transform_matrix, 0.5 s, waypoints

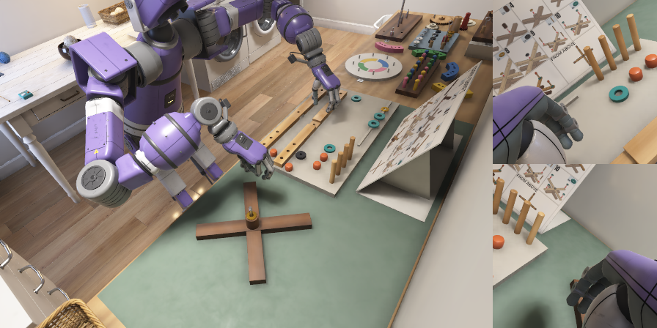R 485 -94 126, 0 5 -100, 98 20 1, 40, tips 15 19 124, 24 74 125, 6 75 125, -10 40 66. L 473 319 94, -2 -9 -100, -98 20 0, 46, tips 15 -15 125, 23 -76 126, 6 -75 126, -10 -40 67. Base. Camera 876 -542 736, -49 52 -70, 79 61 -10
right matrix: -0.196 0.981 -0.005 0.485 0.979 0.196 0.052 -0.094 0.052 0.006 -0.999 0.126; gripper: 0.040; thumb: 0.015 0.019 0.124; index: 0.024 0.074 0.125; middle: 0.006 0.075 0.125; ring: -0.010 0.040 0.066
left matrix: -0.199 -0.980 -0.015 0.473 -0.976 0.200 -0.090 0.319 0.091 -0.003 -0.996 0.094; gripper: 0.046; thumb: 0.015 -0.015 0.125; index: 0.023 -0.076 0.126; middle: 0.006 -0.075 0.126; ring: -0.010 -0.040 0.067
base: 0.000 0.000 0.000

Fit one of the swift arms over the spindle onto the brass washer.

right matrix: -0.111 0.994 -0.004 0.475 0.991 0.111 0.078 0.029 0.078 0.005 -0.997 0.108; gripper: 0.042; thumb: 0.015 0.018 0.124; index: 0.024 0.076 0.125
left matrix: -0.010 -1.000 -0.001 0.464 -0.994 0.010 -0.105 0.391 0.105 0.000 -0.994 0.083; gripper: 0.043; thumb: 0.015 -0.018 0.124; middle: 0.006 -0.076 0.126; ring: -0.010 -0.040 0.065
